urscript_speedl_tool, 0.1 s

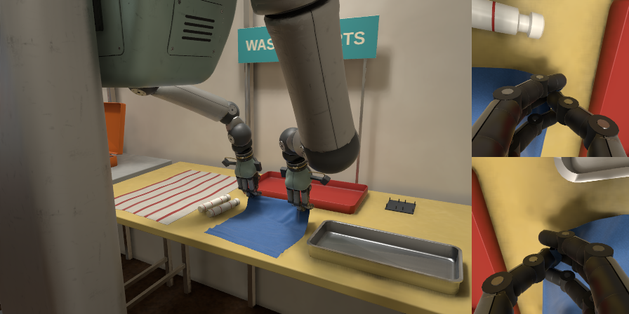R 206 406 1000, 22 93 31, -52 38 -77, 0, tips 0 -4 144, 23 -2 144, 0 13 148, -23 -2 144. L 53 415 1145, 19 94 28, 53 -34 78, 0, tips 0 5 145, 23 6 143, 0 -11 149, -23 4 143. Base. Camera 1281, -1 24 97, 100 2 0

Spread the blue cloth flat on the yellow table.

speedl(in_tool([0.000, 0.000, 0.000, 0.00, 0.00, 0.00]), a=5) # right
rq_move(255) # right
set_thumb([0.000, 0.000, 0.000]) # right
set_index([0.000, 0.000, 0.000]) # right
set_middle([0.000, 0.000, 0.000]) # right
set_ring([0.000, 0.000, 0.000]) # right
speedl(in_tool([-0.004, 0.001, 0.000, 0.06, 0.00, 0.00]), a=5) # left
rq_move(254) # left
set_thumb([0.000, 0.000, 0.000]) # left
set_index([0.000, 0.000, 0.000]) # left
set_middle([0.000, 0.000, 0.000]) # left
set_ring([0.000, 0.000, 0.000]) # left
set_base([0.000, 0.000, 0.00])
